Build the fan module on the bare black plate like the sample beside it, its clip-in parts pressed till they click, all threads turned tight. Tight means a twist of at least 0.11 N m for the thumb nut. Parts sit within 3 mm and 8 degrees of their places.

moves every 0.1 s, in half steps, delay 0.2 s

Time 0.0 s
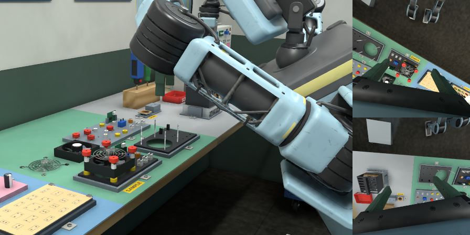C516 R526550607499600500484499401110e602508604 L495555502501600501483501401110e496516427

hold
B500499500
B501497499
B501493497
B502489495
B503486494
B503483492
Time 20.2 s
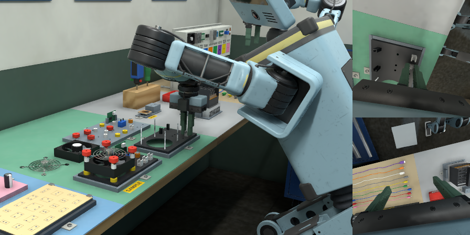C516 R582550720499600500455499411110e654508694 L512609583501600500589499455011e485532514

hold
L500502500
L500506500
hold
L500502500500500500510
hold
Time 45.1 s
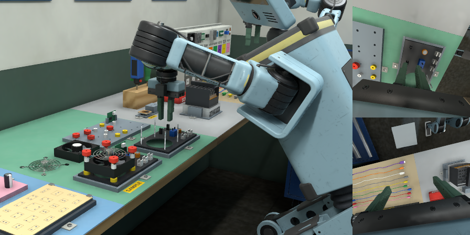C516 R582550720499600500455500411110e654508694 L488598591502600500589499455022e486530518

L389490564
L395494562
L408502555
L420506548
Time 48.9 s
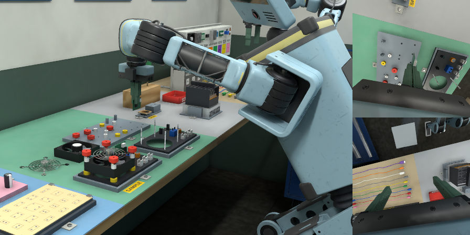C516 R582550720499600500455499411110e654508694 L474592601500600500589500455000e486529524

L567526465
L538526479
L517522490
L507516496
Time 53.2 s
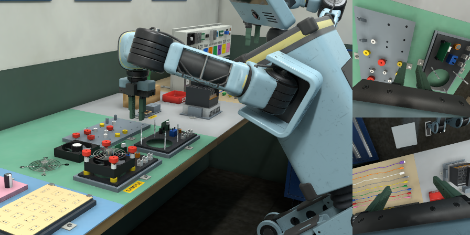C516 R582550720499600500455499411110e654508694 L466602589501600500589499454025e484536516

L484520500
L494516499
L500510500
L500504500
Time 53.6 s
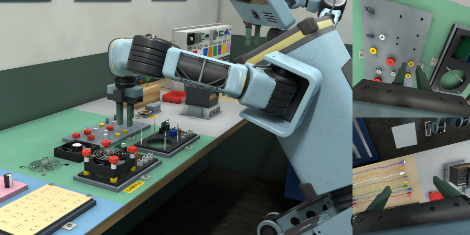C516 R582550720499600500455499411110e654508694 L461607589501600500589499454025e483539517

hold
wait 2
L500508500500502500500
L500516502
L500522502
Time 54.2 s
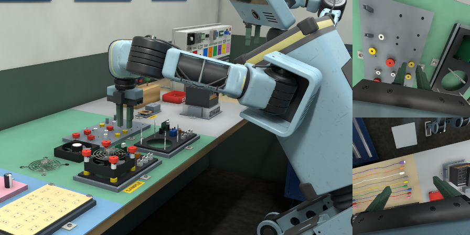C516 R582550720499600500455499411110e654508694 L461608589501600500589499454025e483539517

L500520500
L500514500
L500506500500500500475
hold
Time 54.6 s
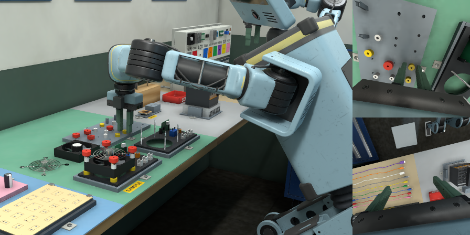C516 R582550720499600500455499411110e654508694 L461612589501600500588499453025e482541518

hold
hold
L502498500
L504482499
L509462496
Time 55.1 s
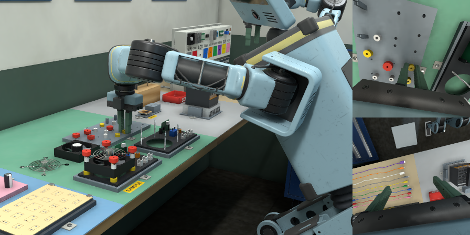C516 R582550720499600500455499411110e654508694 L461612589501600500588499453016e482541518

L537442485e513460474
L567432472e517454457
L590432463e520460445
L596444463e519470449
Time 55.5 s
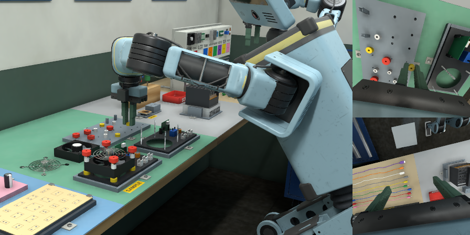C516 R582550720499600500455499411110e654508694 L468601586500600500588500453016e485534512

L578470468e516480463
L551492480
L525508490
L511510497
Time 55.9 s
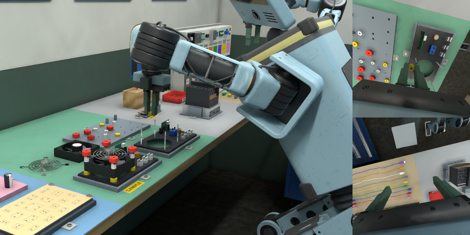C516 R582550720499600500455499411110e654509694 L485594580500600500588500453016e488530504

L504508499
L502504500500498500500
L500502500
hold
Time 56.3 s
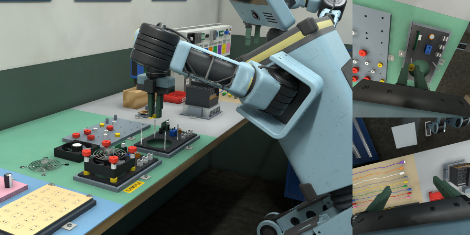C516 R582550720499600500455499411110e654508694 L486595579501600500589499454016e488530503

hold
L500504500
L500508500
L500516500
L500520500
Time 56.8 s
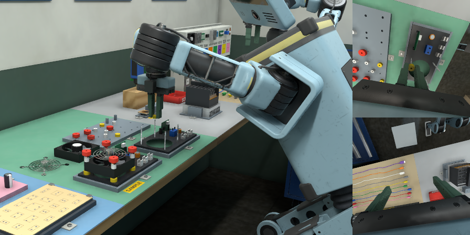C516 R582550720499600500455499411110e654508694 L486596579501600500589499454016e488531503

hold
L500504500
hold
hold
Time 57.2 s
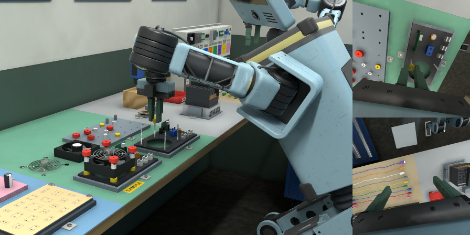C516 R582550720499600500455499411110e654508694 L486599579501600500589499454016e487532504

L500512500
L500528500
L498542500
L500546500
L500542500e495512505
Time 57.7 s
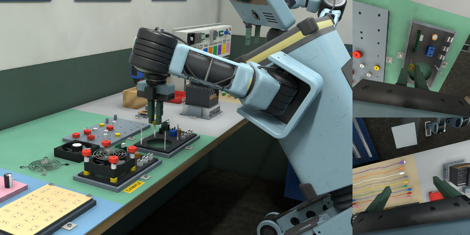C516 R582550720499600500455499411110e654508694 L486603579501600500589499454016e486534504

L500534500
L500520500
L500510500
hold
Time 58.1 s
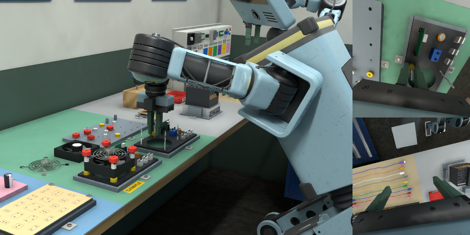C516 R582550720499600500455499411110e654508694 L486611579501600500589499454016e485537505

hold
L500502500500500500510
hold
hold
hold
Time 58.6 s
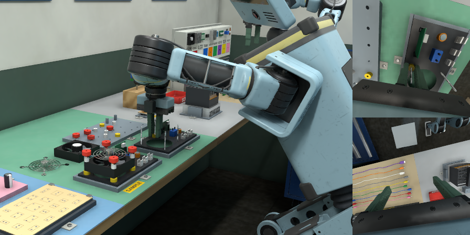C516 R582550720499600500455499411110e654508694 L486611579501600500589499454024e485537505

L500490500
L500472500
L498450500
L500432500
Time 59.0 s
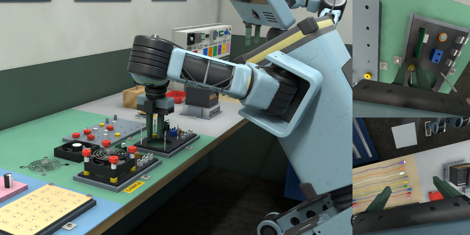C516 R582550720499600500455499411110e654508694 L486610579501600500589499454026e486536505

L489428501
L471436501e511472499
L442464502
L409502502
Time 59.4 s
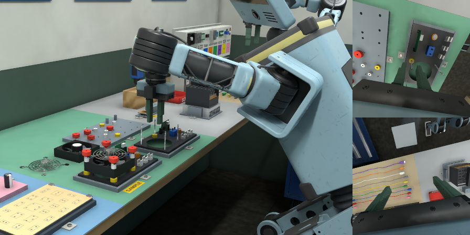C516 R582550720499600500455499411110e654508694 L484596579501600500589499454026e488531503

L394534502
L399552501
L421552501e487524526
L452544500500502502500e491518518
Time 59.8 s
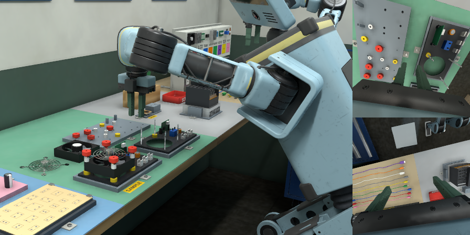C516 R582550720499600500455499411110e654508694 L465598580501600500589499454026e485536507

L477530500
L490524499
L496514501
L500508500
